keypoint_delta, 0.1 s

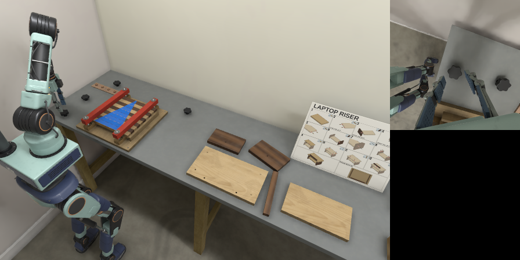R -762 914 1173, 1 100 0, -9 1 100, 58. Base. Camera 991, 1 68 73, 100 -2 0

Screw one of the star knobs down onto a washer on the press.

R500504499500501501501501501 B500500500
